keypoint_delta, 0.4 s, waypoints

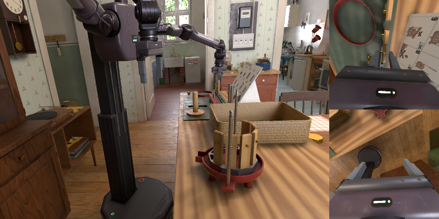R -51 110 721, 0 100 0, -41 0 -91, 110. L 415 318 1615, 0 100 0, 100 0 -7, 28. Base. Camera 447, -2 31 95, 100 6 0

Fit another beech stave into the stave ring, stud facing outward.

R500500500500500500500500500 L500501500473499502529499498 B500500500
